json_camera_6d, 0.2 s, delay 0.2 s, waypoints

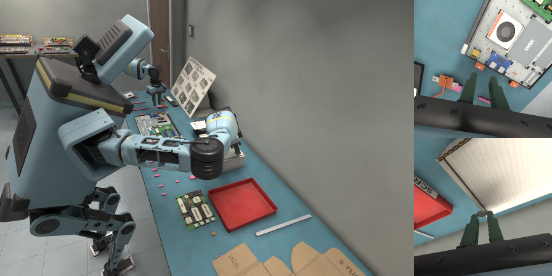R 144 58 976, 36 71 60, -17 -58 79, 17. L -329 -229 1356, -9 82 57, -75 32 -58, 25. Base. Camera 713, 9 -81 -58
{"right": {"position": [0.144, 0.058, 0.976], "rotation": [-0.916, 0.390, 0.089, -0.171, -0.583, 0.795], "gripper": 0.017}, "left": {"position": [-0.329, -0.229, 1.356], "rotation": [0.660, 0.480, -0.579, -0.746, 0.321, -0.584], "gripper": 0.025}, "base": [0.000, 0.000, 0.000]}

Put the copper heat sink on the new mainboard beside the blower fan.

{"right": {"position": [0.050, 0.006, 1.034], "rotation": [-0.906, 0.421, 0.040, -0.238, -0.585, 0.775], "gripper": 0.000}, "left": {"position": [-0.347, -0.273, 1.441], "rotation": [0.715, 0.460, -0.526, -0.692, 0.365, -0.622], "gripper": 0.025}, "base": [0.000, 0.000, 0.000]}
